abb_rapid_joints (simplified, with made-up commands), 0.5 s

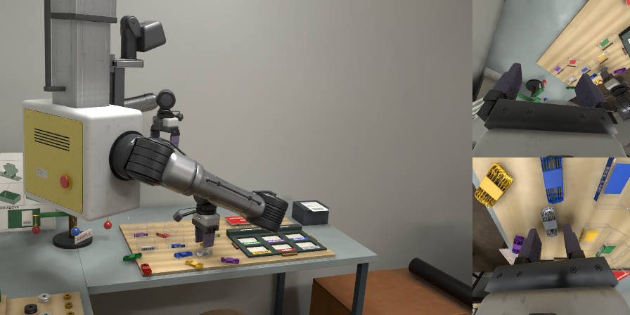R joints 62 30 -87 107 63 -86 96, 440 -85 821, 0 0 -100, 32 95 0, 40. L joints 86 43 -72 87 87 -105 44, 585 272 1085, 0 0 -100, 0 -100 0, 94. Torso joints 327. Base. Camera -846 -1172 1493, 78 59 -22, 61 -79 7
T_ROB_R: MoveAbsJ [61.9,30.1,-86.9,107.3,63.3,-86.5,95.7], v10, fine, tool0;
T_ROB_R: g_MoveTo 40.4;
T_ROB_L: MoveAbsJ [86.4,42.7,-72.5,87.2,86.5,-104.9,43.6], v10, fine, tool0;
T_ROB_L: g_MoveTo 94.0;
Set_torso [327.3];
Set_base [0.0,0.0,0.0];

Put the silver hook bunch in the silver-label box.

T_ROB_R: MoveAbsJ [60.3,29.8,-89.0,104.9,61.4,-83.4,94.9], v60, fine, tool0;
Set_base [0.0,0.1,0.0];
